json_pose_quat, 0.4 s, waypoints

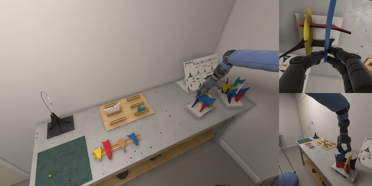R 767 -711 180, 21 10 -97, -33 95 3, 0, tips 0 -11 176, 15 11 177, -15 11 177. Base. Head -15 43. Camera 137 -33 924, 70 -18 -69, -26 -97 -1
{"arm": {"position": [0.767, -0.711, 0.180], "rotation": [0.110, -0.162, 0.980, 0.034], "gripper": 0.000, "thumb": [0.000, -0.011, 0.176], "index": [0.015, 0.011, 0.177], "middle": [-0.015, 0.011, 0.177]}, "base": [0.000, 0.000, 0.000], "head": [-0.261, 0.751]}

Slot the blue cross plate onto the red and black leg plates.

{"arm": {"position": [0.767, -0.712, 0.169], "thumb": [0.000, 0.008, 0.167], "index": [0.015, -0.006, 0.169], "middle": [-0.015, -0.009, 0.168]}}
